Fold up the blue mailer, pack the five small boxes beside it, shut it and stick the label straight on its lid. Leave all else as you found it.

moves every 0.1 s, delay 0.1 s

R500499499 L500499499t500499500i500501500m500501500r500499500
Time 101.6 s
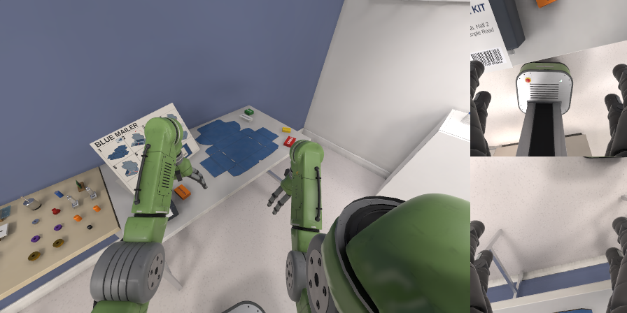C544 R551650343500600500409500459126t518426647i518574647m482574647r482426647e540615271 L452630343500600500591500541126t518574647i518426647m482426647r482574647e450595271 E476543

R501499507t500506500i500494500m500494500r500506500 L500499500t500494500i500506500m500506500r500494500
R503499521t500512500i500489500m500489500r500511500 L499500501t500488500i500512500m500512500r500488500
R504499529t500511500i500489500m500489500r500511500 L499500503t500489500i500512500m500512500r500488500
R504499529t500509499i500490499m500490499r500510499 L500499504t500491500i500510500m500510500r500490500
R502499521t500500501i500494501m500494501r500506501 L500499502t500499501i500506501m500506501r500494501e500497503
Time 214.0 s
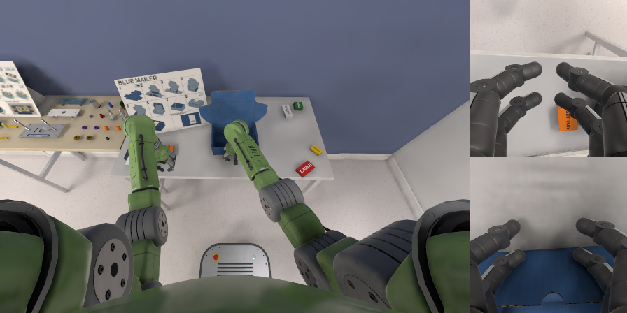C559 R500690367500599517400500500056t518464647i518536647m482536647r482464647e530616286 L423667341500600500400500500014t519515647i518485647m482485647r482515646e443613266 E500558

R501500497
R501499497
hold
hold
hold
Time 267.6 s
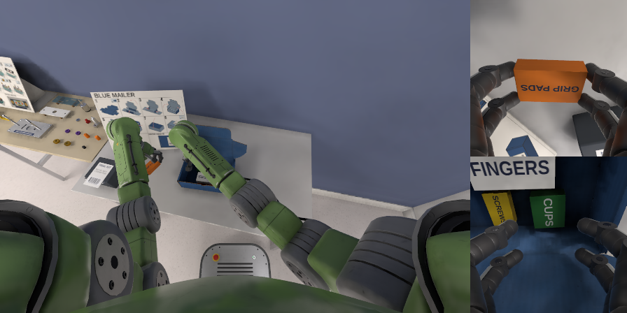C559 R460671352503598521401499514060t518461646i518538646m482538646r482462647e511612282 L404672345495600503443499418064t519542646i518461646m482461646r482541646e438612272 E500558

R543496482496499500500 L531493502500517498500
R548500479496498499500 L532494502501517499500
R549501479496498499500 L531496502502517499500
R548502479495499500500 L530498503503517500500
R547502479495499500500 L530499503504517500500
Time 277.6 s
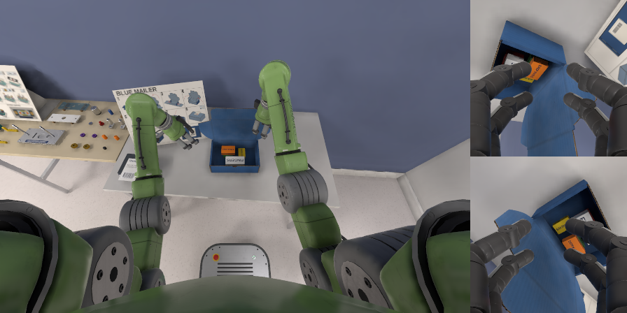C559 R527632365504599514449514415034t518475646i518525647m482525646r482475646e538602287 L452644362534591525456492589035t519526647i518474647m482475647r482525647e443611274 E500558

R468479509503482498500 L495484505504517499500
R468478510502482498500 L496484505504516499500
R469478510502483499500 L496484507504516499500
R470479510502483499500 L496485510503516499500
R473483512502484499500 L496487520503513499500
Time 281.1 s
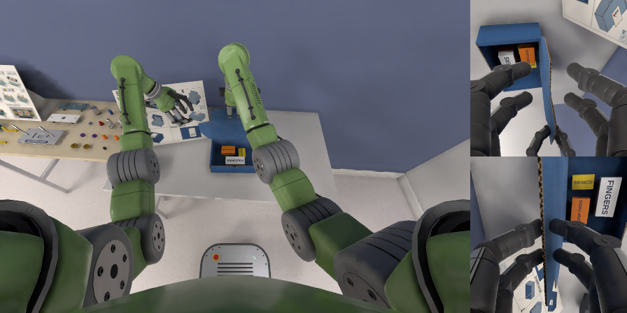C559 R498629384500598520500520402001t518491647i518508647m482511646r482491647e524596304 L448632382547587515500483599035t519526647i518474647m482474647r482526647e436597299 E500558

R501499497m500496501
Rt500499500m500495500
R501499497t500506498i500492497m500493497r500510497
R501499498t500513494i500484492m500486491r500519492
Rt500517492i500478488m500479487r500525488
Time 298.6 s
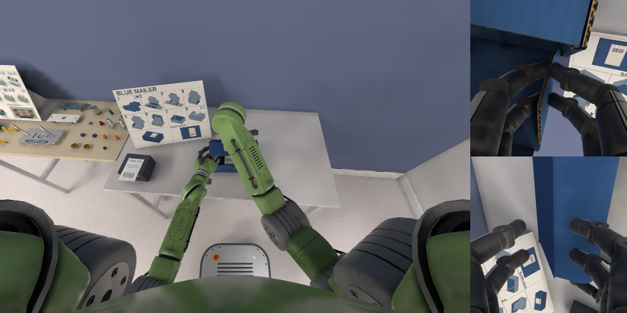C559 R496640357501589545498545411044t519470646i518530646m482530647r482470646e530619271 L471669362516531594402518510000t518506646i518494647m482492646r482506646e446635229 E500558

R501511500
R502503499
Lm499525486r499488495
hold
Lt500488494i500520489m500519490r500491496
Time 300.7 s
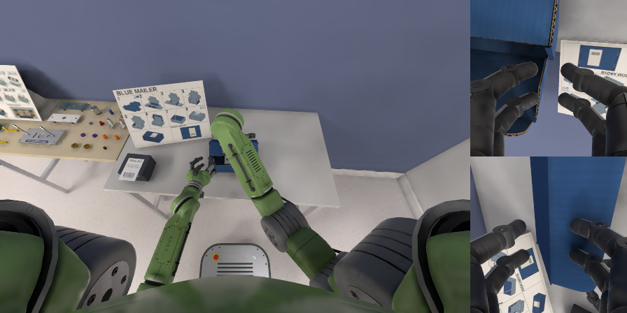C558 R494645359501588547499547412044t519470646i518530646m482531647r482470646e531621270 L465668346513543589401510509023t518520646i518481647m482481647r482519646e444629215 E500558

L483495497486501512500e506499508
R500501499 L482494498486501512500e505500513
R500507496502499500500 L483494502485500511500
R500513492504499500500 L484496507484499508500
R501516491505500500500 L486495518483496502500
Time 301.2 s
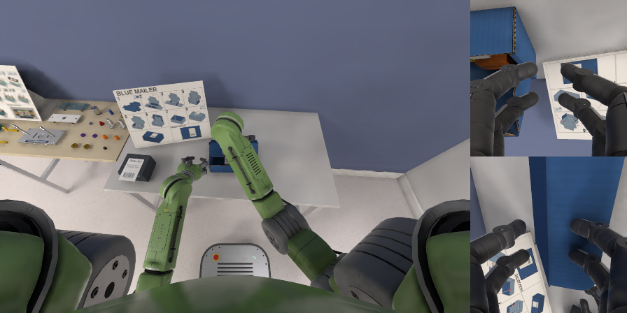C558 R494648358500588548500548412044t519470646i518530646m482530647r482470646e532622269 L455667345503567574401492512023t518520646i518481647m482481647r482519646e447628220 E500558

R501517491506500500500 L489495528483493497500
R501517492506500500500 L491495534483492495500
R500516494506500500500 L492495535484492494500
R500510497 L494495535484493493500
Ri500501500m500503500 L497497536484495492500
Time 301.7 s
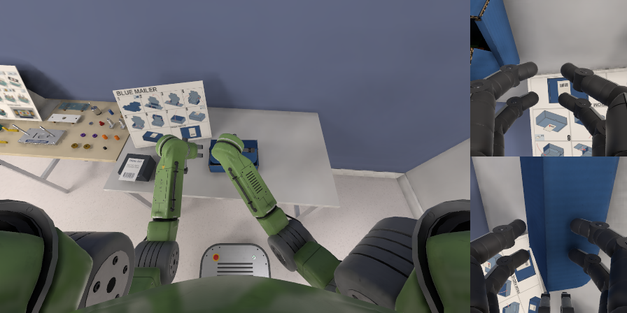C558 R494656354500582557499557418044t519470646i518530646m482530647r482470646e536629260 L450665361502586550400502500023t518520646i518481647m482481647r482519646e449626250 E500558

L503499537486498489500
L509503537488500486500
Ri500501501 L515505537491503485500
L519507536493504484500
L522508535494505484500
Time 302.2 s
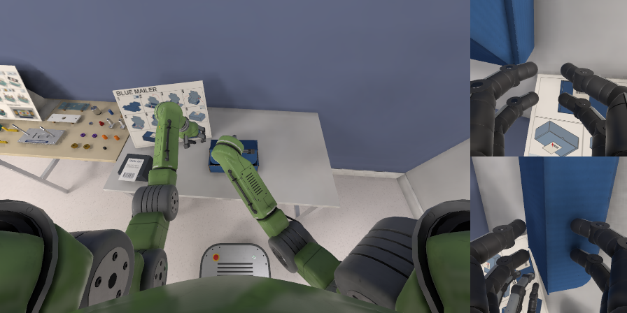C559 R494656354500582557500557418044t519470646i518530646m482532647r482470646e536629259 L455667381523593528403525498023t518519646i518481647m482481647r482519646e446615283 E500558

Rm500499500 L524510534494505484500
Rm500498500 L531515529495504487500
L539520522497502491500
R501500499 L544525512500501495500
R501501499 L544526504
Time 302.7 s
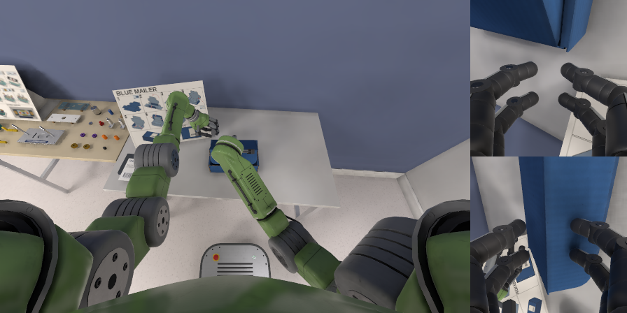C559 R494656353501582557500557418044t519470646i518530646m482531647r482470646e536629258 L470674395545588516411546500023t518519646i518481647m482481647r482519646e446603309 E500558

R501508499502500500500 L535521497
R501515500504500500500i500502501 L522514494
R501519502505500500500 L511508494
R500520503505500500500i500501500
R500521503504500500500i500499499
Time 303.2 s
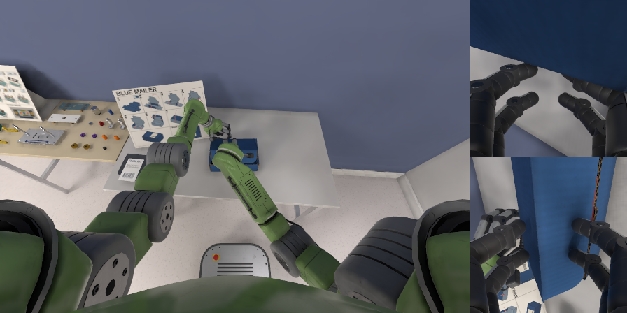C559 R494661354501580560500560420046t519470646i518532647m482530646r482470646e537631256 L485683396546587517412547501023t518520646i518481647m482481647r482519646e452605311 E500558

R500519502503500500500 L500502498t500499501
R501516500500500500500
R501512498496500500500 L501502497
R500508498493500500500i500499500
R500504499492500500500r500501500
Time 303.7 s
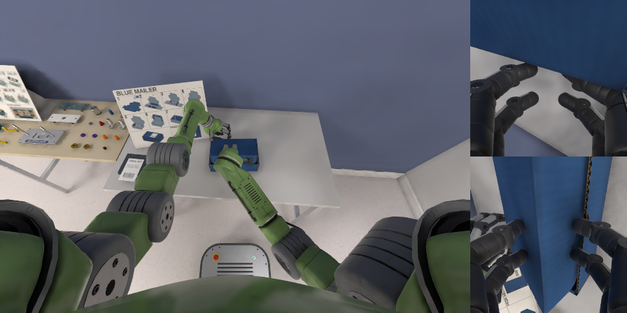C559 R494671354501580560500560420047t519469646i518532646m482532647r482469646e539633255 L485683396547587517412547501023t518519647i518481647m482481647r482519646e452605311 E500558

R501502500494500501500t500505499i500492499m500491498r500508499 Lt500499499
Rt500506499i500491498m500490498r500509498
hold
Rr500507499
Rm500494499
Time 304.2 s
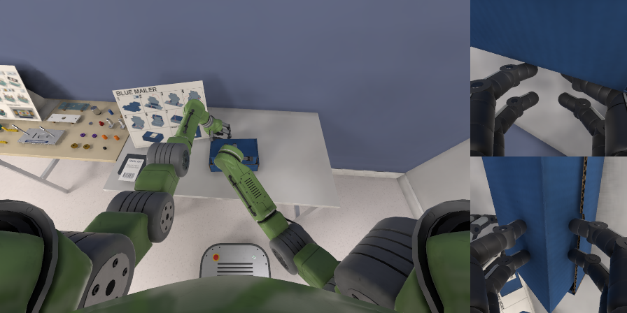C559 R494671354500584555499555416041t519471646i518528646m482529646r482471646e537632257 L485683395547587517412547501022t518519646i518481647m482481647r482519646e452605311 E500558

R500501499499500499500t500503500i500497500m500496500r500505500
R500502499494500499500t500502500i500499500m500498500r500503500
R501502498488500500500t500501500i500500501m500499500r500502500
R501501498484500501500t499500500r500501500
R500502498482500500500t500499500i500501500e488488528
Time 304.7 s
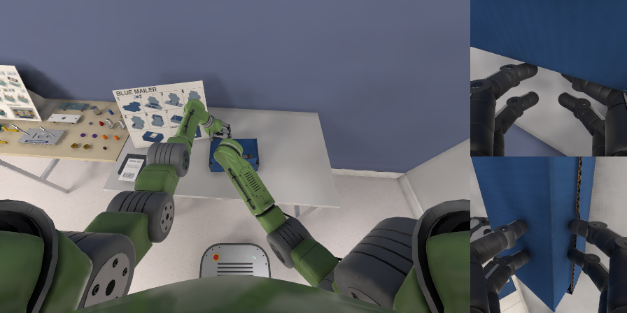C559 R494672354500588547500547412041t519471646i518528646m482529646r482471646e535630261 L485683395546587517412547501022t518519646i518481647m482481647r482519646e452605311 E500558

R500503498481500500500m500501500r500500499 Lt501500500
R500504498480500500500r500499500
R501506498480500500500r500501500
R501508498481500500500
R501509499484500500500t500499500i500502500m500502500r500501500
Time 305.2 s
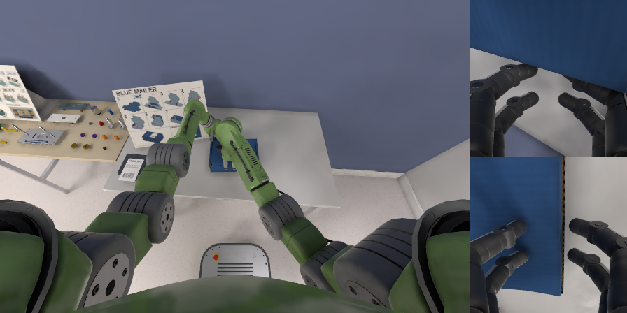C559 R494675352500599510499510401043t519470646i518529646m482529646r482469646e530622276 L485683395546587517412547501022t519519646i518481647m482481647r482519646e452605310 E500558

R500509499488500500500 Lt499500500
R500506499493500500500
R501499498502500500500r500500501 L500499498500500500500
Rt500498501
R500500499r500500501
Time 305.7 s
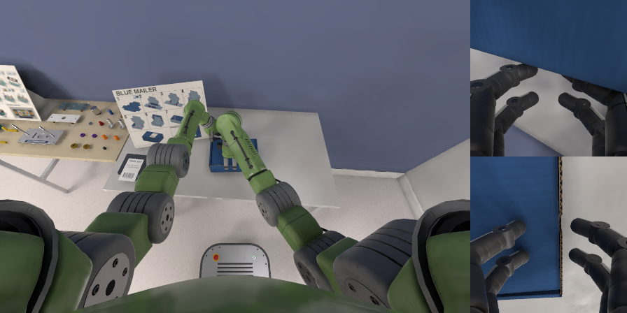C559 R494676352500600498499498400045t519470646i518531646m482531646r482469646e528618283 L485683395546587517412547501022t518519646i518481647m482481647r482519646e452605310 E500558

Rt500500501r500500501 Lt500500501
hold
R500499498501500500500
R499498497503500500500
R499498497
R500503498497500500500 Lt500500499
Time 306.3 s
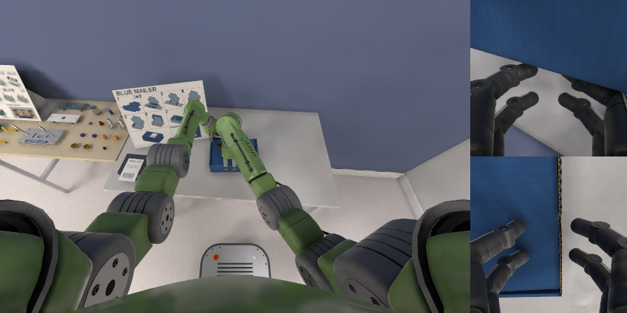C559 R493676351500600502499502400045t519469647i518531646m482531646r482470647e528619281 L485683395546587517412547501022t518519647i518481647m482481647r482519646e452605310 E500558

R500506499493500500500
R501506499494500500500
Rr500499500 L500499499500499500500
Rt500499500
Rr500498500
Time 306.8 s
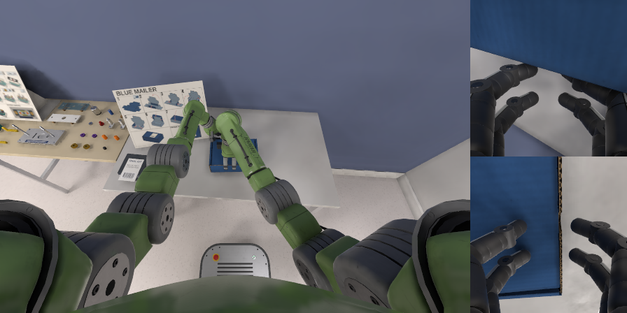C559 R493676352500600496499496400044t519471646i518531646m482531646r482471646e527617285 L485683395546587517412547501022t518519646i518481647m482481647r482519646e452605310 E500558

R501505497t500503500i500497500m500497500r500503500 L500494500t500505500i500496500m500495500r500504501
R501500497t500509500i500491500m500491500r500509500 L500480502t500512500i500490500m500490500r500510501
R501494497t500511500i500489500m500488500r500511500 L499466504t500513500i500490500m500489500r500510500
R503487498t500511500i500489500m500488500r500511500 L493460501501498498500t500507500
R506484500500501500500t500501500i500495500m500495500r500503500 L484462496502496496500t500501500
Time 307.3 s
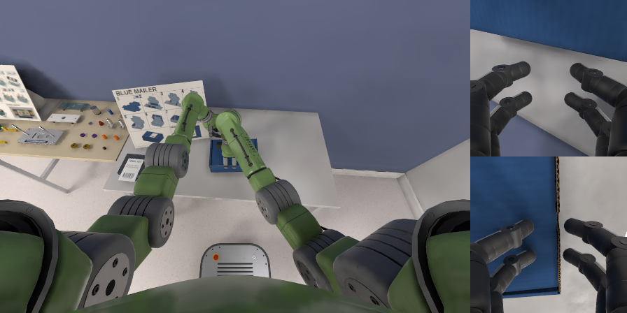C559 R493675351500600495499495400030t519478646i518524646m482524646r482477646e527616284 L485675396546587517412547500040t518529647i518473647m482474647r482526647e452604309 E500558

R511487501501502499500t500505499i500492498m500492498r500508498 L470475487503492493500
R515490502502502499500t500503500i500498500m500498500r500502500 L459485480504489490500
R520493503502503500500i500497501m500497501r500503501 L453491477504488488500
R523494505503504500500t499500500i500500501m500499500r500500501 L452492477505488488500
R526496505503504499500t500506498i500490497m500490497r500509497 L453494477505487488500
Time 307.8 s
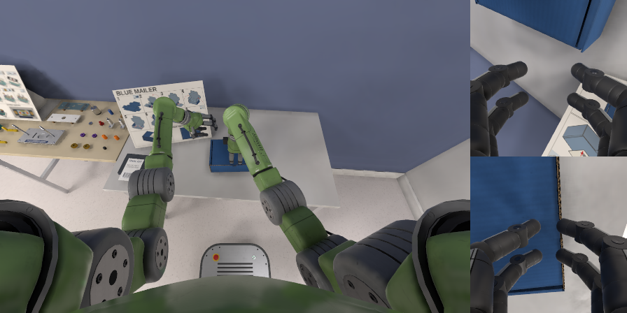C559 R502669353500600498494498400015t519485646i518516646m482515647r482485646e530615284 L465662389555577533422561489044t518530647i518470647m482470647r482530646e443610294 E500558

R526496505503504499500t500501500i500498500m500499500r500501500 L453495477505487488500
R526497505503505499500t500503499i500494498m500494498r500506498 L452495478505487488500
R525496505503505499500t500497502i500503502m500504502r500496502 L452496479505487488500
R525495505503504499500t500499501r500497501 L452498480505487488500
R525496505503504499500 L452500481505487488500
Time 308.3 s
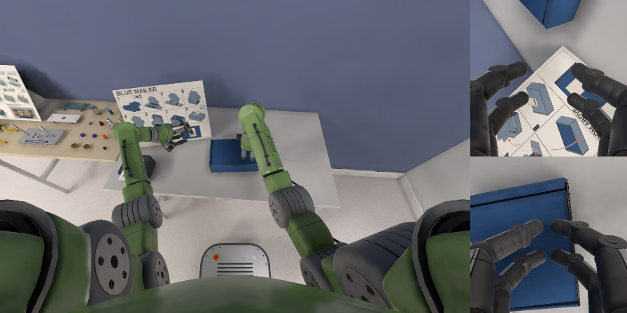C559 R515667357501600504486504401009t518486646i518511646m482511646r482488646e536617281 L439658378559560554441578478044t518530647i518470647m482470647r482530646e435618275 E500558

R525496505503504499500 L452502482505487488500
R525495505503504499500 L453503483505487488500
R525496504503504499500 L453504484505486489500
R525496505503504500500 L454504485505486489500
R524496505503504500500 L454504485505487489500
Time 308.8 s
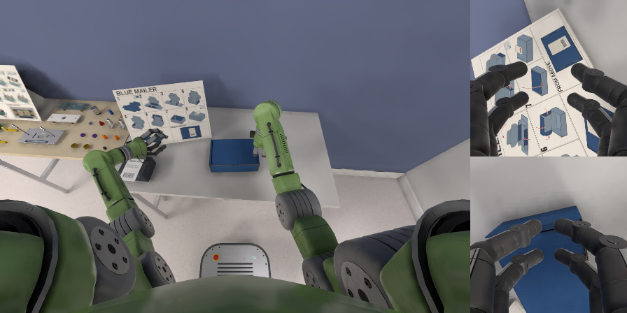C559 R528665360503600508479509403011t518486646i518513647m482514647r482486646e541618280 L415659370555543571464590474044t518530647i518470647m482470647r482530646e429622267 E500558

R521497504503504499500 L456504485505487489500
R516497503502503499500 L462503488504489490500
R512498501501502499500 L471502490503491493500
L485501494502495497500
L497500498
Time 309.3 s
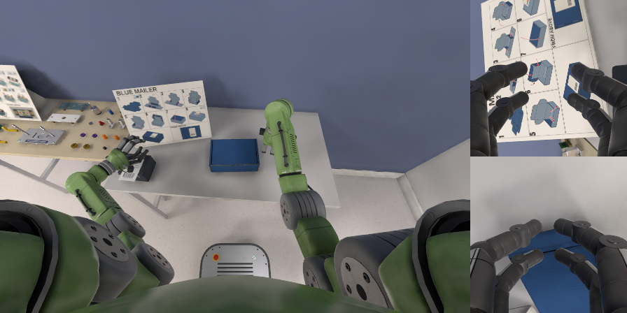C559 R538663362504599512474513404011t518486646i518513647m482514647r482486646e544619280 L392661364545527585487596477044t518530647i518470647m482470647r482530646e422624264 E500558

hold
hold
hold
hold
R501499499 L502499499
R502499499
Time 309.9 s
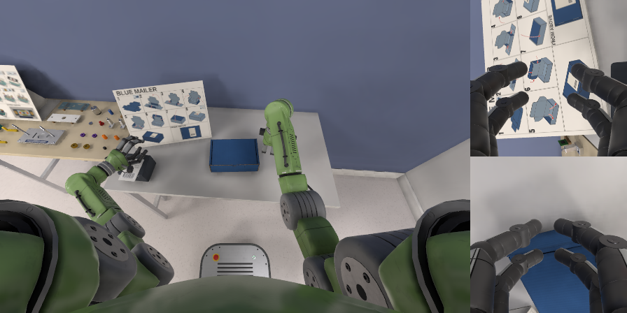C559 R538664362505599512473513404011t518486646i518513647m482514647r482486646e544619280 L391661364544526586488597477044t518530647i518470647m482470647r482530646e422624264 E500558

L502499500
hold
L501499499
hold
B499497506
B498490519
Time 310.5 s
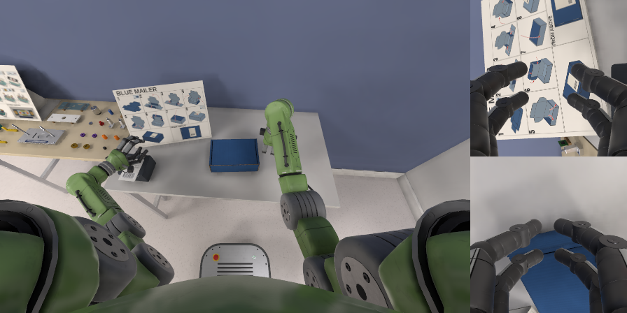C559 R538663362505599512473513404011t518486646i518513647m482514647r482486646e544619280 L391661364544526586488597477044t518530647i518470647m482470647r482530646e422624264 E500558

B497480535
B496472550
B496467560
B496464565
B495464566
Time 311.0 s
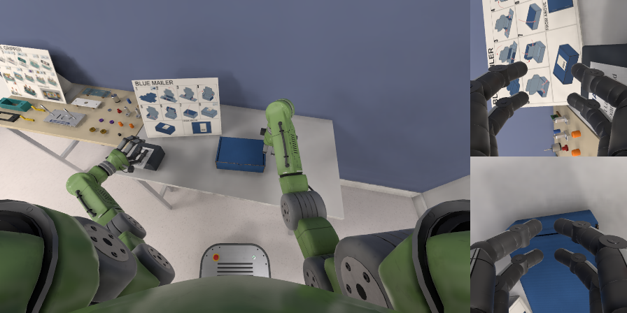C559 R539663362505599512473513404011t518486646i518513647m482514647r482486646e545619279 L392661364544526586488597477044t518530647i518470647m482470647r482530646e424625264 E500558

B495466562
B496471554
B498478541
B498487525
hold
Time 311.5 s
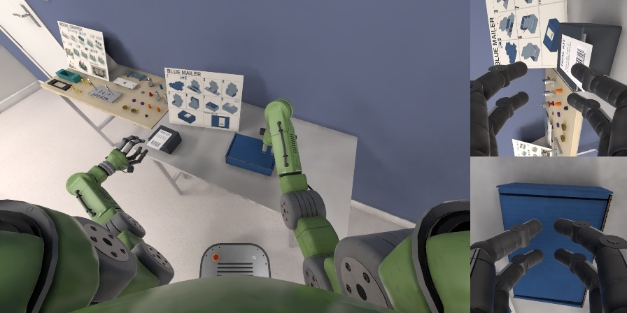C558 R538663363505599512473513404011t518486646i518513647m482514647r482486646e543619280 L391661364544526586488597477044t518530647i518470647m482470647r482530646e421624265 E500558

hold
hold
hold
hold
hold
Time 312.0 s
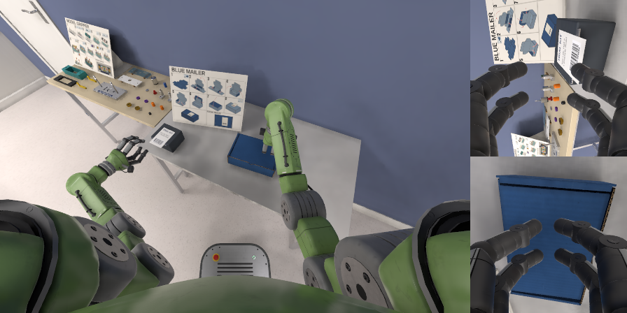C559 R538663362505599512473513404011t518486646i518513647m482514647r482486646e544619279 L392661364544526586488597477044t518530647i518470647m482470647r482530646e423624264 E500558

L504512502t500496500i500504500m500504500r500497500
L504527505t500495500i500505500m500505500r500496500
L504535508t500495500i500505500m500505500r500496500
L505534510t500495500i500505500m500505500r500496500
L508523514t500495500i500505500m500505500r500496500
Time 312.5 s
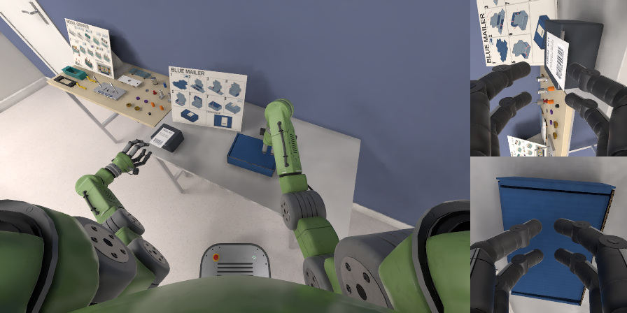C559 R538663362505599512473513404011t518486646i518513647m482514647r482486646e544619280 L392671367545525586488597477035t518526646i518474647m482474647r482526646e420626267 E500558

L510511517t500495500i500505500m500505500r500496500
L511504517t500495500i500505500m500505500r500496500
L510501514t500495500i500505500m500505500r500496500
L506500508t500495500i500505500m500505500r500496500
L502500502t500495500i500505500m500505500r500496500
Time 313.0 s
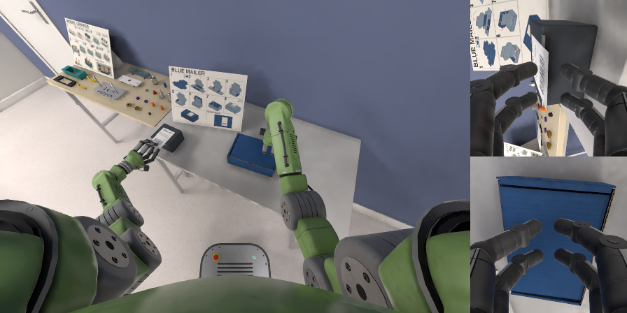C559 R538664362505599512473513404011t518486646i518513647m482514647r482486646e544619279 L397679375545526586488597477022t518519646i518481647m482480647r482521646e418626273 E500558

L501499500t500495500i500505500m500505500r500496500
Lt500495500i500505500m500505500r500496500
Lt500495500i500505500m500505500r500496500
Lt500495500i500505500m500505500r500496500
Lt500495500i500505500m500505500r500496500
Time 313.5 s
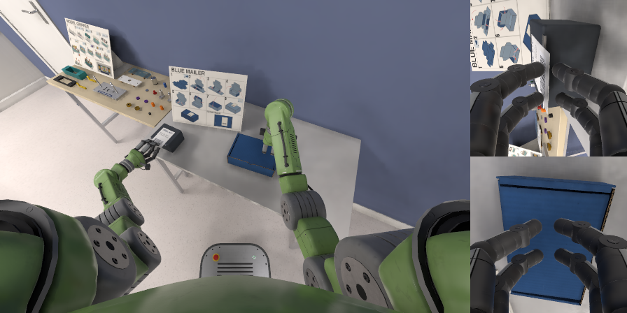C559 R538663362505599512473513404011t518486646i518513647m482514647r482486646e544619279 L398679376544526586488597477006t518510646i518488647m482488647r482515646e418626274 E500558

Lt500496500i500505500m500506500r500496500
Lt500497500i500501500m500505500r500496500
Lt500500499m500501499r500496500
L501499499t500500499r500496500
R505499501 L500495498500501500500r500496500
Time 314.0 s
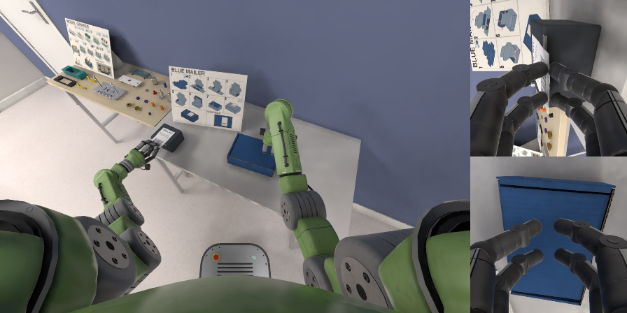C559 R538663362505599512473513404011t518486646i518513647m482514647r482486646e544619280 L398678376544526586488597477000t518506647i518491647m482492648r482510646e418626274 E500558

R509499502501501500500 L498488498r500496500
R513499503502502500500 L498478497t500495498i500508496m500507497r500495497
R516499504502502500500 L499469496t500490496i500515493m500515494r500488494
R518498505502502500500 L505465498499500501500t500487493i500520489m500521489r500483490
R520499506503502499500 L513465504498499501500i500520490m500519490
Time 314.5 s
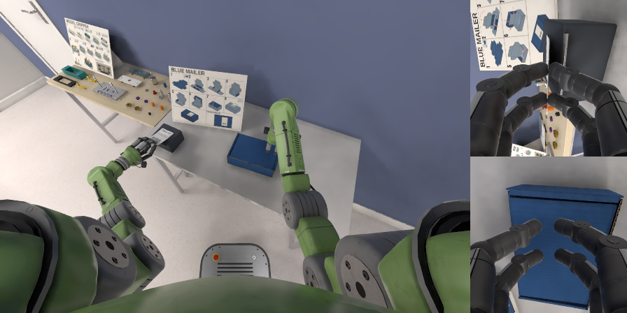C559 R543663364505599514471515405011t518486646i518513647m482514647r482486646e545619280 L397670375545526586488597477000t518506646i518493646m482493646r482506646e420625271 E500558

R521499507503502499500 L529474510496498502500m500518491
R520499508502502500500e503501502 L542485515494498503500r500483491e526496493
R518499506502502500500 L548491517493497503500
R516498505502502500500 L549494517493497503500i500518491
R512499503502501500500 L549496516493497503500
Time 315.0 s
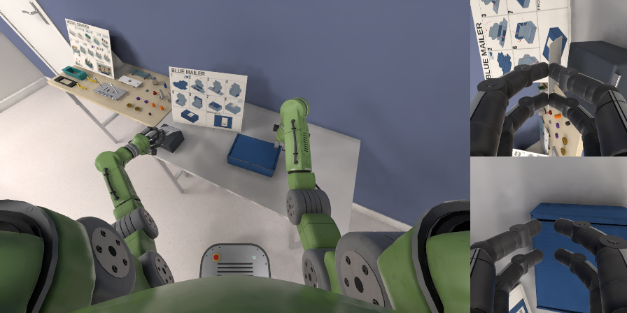C559 R553664368506598518468519407011t518486646i518513647m482514647r482486646e548620282 L413660382540537584485593467000t518505646i518494646m482495646r482506645e432624266 E500558

R508499502 L549495516493496503500
R504499501501501499500 L549495515493496503500
L550496513493497503500
R500499499 L550497507494498503500
L551497500496498502500
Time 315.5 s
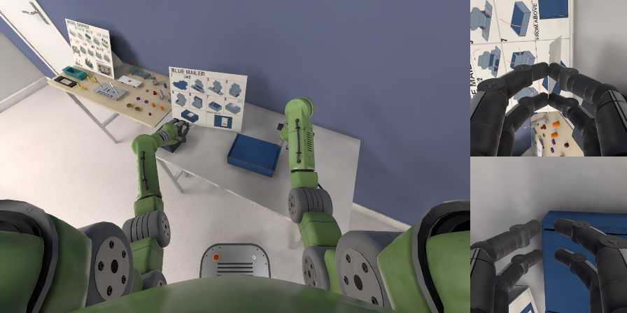C559 R557664370507598519466521408011t518486646i518513647m482514647r482486646e549620283 L440658391532550581482586453000t518505646i518494646m482495646r482506645e442622266 E500558

L551497493497499501500
L550498487
L548499484
L548500482
L548500481
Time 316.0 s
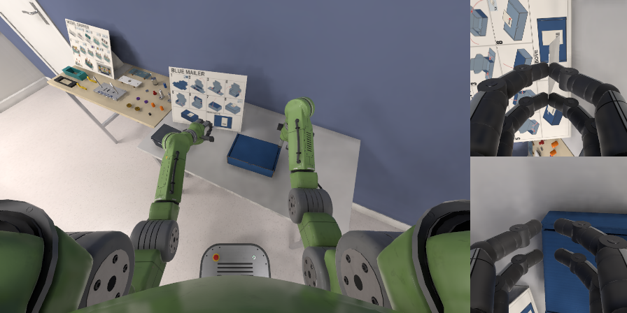C559 R557664370507598519466521408011t518486646i518513647m482514647r482486646e549620282 L468658387529555579481584449000t518505645i518494646m482495646r482506645e449620260 E500558

L547500480
L547500479502500499500
L547502477503500499500
L545503475504501498500
L544504473505501498500
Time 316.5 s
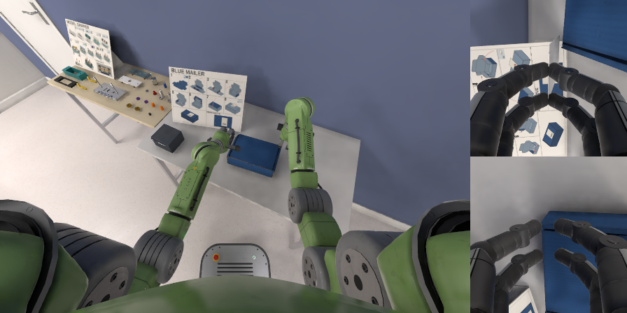C559 R557664370507598519466521408011t518486646i518513647m482514647r482486646e549620282 L494658376529553580481585450000t518505645i518494646m482495646r482506645e452620252 E500558

L543505472505500498500
Re500501501 L542505472505500498500e500503493
L540506473505500498500
L536507476
L523511485497501500500
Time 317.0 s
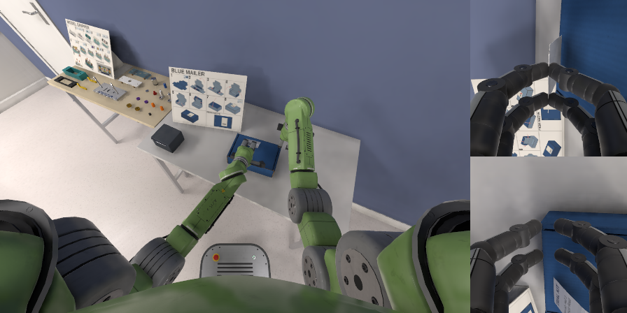C559 R557664370507598519466521408011t518486646i518513647m482514647r482486646e549620283 L517661361530545584484590458000t518505645i518494646m482495646r482506645e452623248 E500558

L510515494490501503500
L502517498485500505500t500488494m500516492
L499516499484500505500
L499513499485500505500
L500509499488501504500
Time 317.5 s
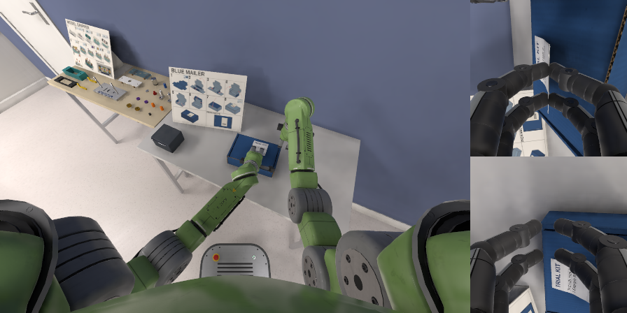C559 R557664370507598519466521408011t518486646i518513647m482514647r482486646e549620283 L524670357527560575479580443000t518505646i518494646m482495646r482506645e457621252 E500558

L500504499493501502500
L500500499497500501500
hold
L499499498
hold
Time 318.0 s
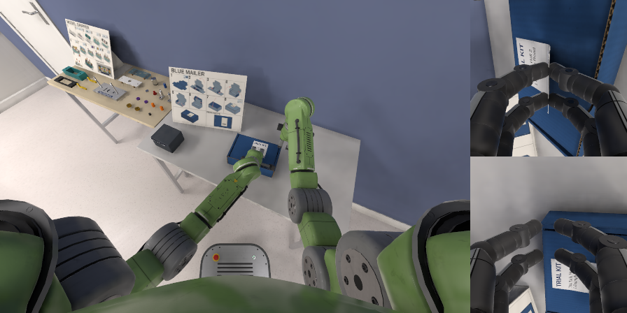C559 R557664370507598519466521408011t518486646i518513647m482514647r482486646e549620282 L524673357525570567476571434000t518505646i518494646m482495646r482506645e459619256 E500558

hold
R499499499 L498500499
R498499499 L497500499
hold
hold
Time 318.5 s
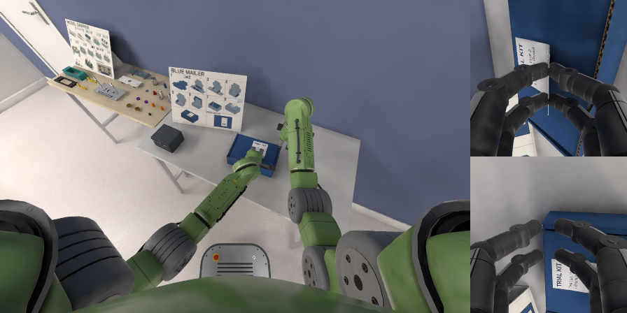C559 R557664370507598519466521408011t518486646i518513647m482514647r482486646e549620283 L523673357525570567476571434000t518505646i518494646m482495646r482506645e459619255 E500558

R486501503498500501500 L498500498500503500500
R471502508496500502500 L497500497500505500500
R461503511494500502500 L497500498500505500500
R457505512493500503500 L498501499
R458506512493500503500
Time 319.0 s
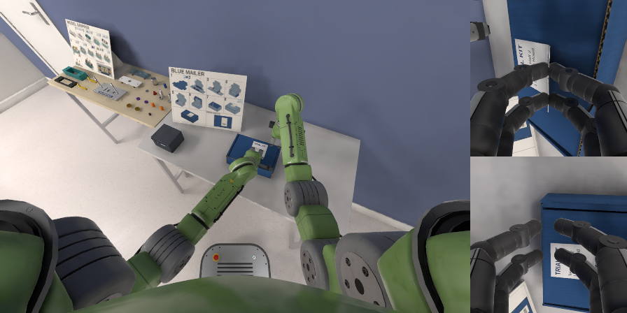C559 R546665373505599514466515407011t518486646i518513647m482514647r482486646e545617289 L523673356528570565472571436000t518505646i518494646m482495646r482506645e458619255 E500558

R464508510494500502500
R478514506496499502500
R490520502498500502500
R498519499
R500514499
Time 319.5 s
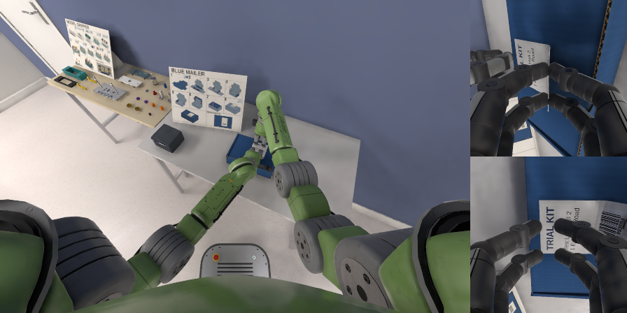C559 R531672378501600503466503406011t518486646i518513647m482514647r482486646e540611299 L523673356529570565472571436000t518505646i518494646m482495646r482506645e458619254 E500558

R501511499
R500509499
R500508498
hold
Ri500502501
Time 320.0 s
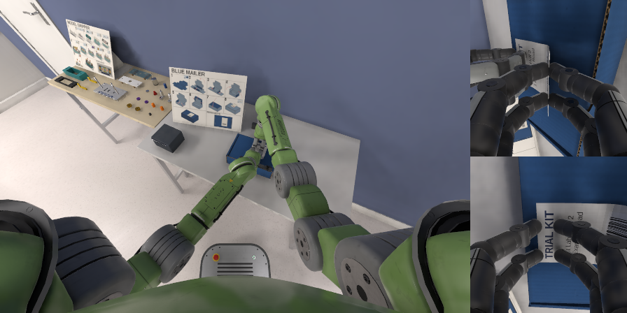C558 R531677378501600504466504406011t518486646i518513646m482513646r482486646e540613300 L523673357529570566472571436000t518505646i518494646m482495646r482506645e458619255 E500558

hold
Rm500501501r500500501 Lt500490495i500514493m500512495r500488494
Ri500502502 L500498500t500497498i500505498m500504498r500496498
L500497500t500501500i500499500m500499500r500501500
Ri500502502 L500497500t500501500r500501500
